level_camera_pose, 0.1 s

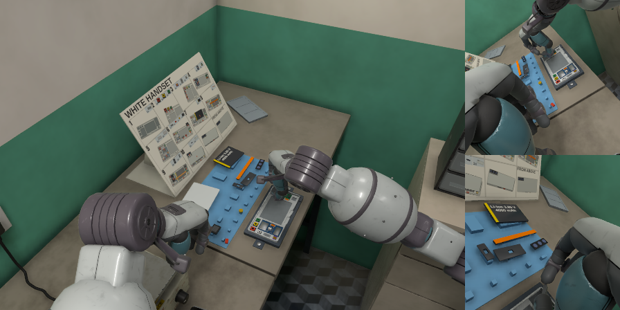R 118 753 726, -8 99 13, -6 -14 99, 7, tips 24 37 133, 27 75 135, 9 54 81. L -84 632 424, 0 100 0, -45 0 -89, 30, tips 21 -33 153, 30 -83 155, 6 -83 154. Base. Camera 786, 0 66 75, 100 0 0
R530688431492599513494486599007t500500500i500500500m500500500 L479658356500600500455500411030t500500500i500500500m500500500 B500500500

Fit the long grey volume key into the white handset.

R530688426506599514486487598000t501503499i501497499
